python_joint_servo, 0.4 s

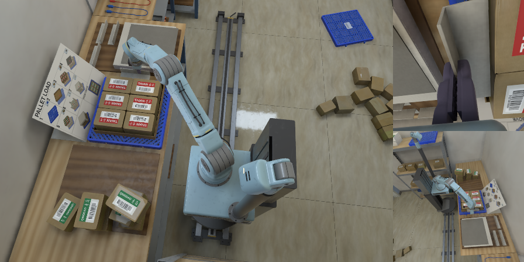R joints 51 58 7 66 -24 63 -60, 508 -489 129, 4 -3 -100, 0 100 -3, 2. Torso joints 591. Base. Camera 112 357 1391, 4 -39 -92, -99 -11 0
arm.servo_j([0.894, 1.008, 0.130, 1.153, -0.426, 1.101, -1.048])
arm.gripper.move(0.002)
torso.move(0.591)
base.move(0.000, 0.000, 0.000)

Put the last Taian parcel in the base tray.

arm.servo_j([1.023, 1.087, 0.133, 1.002, -0.448, 1.204, -1.230])
arm.gripper.move(0.000)
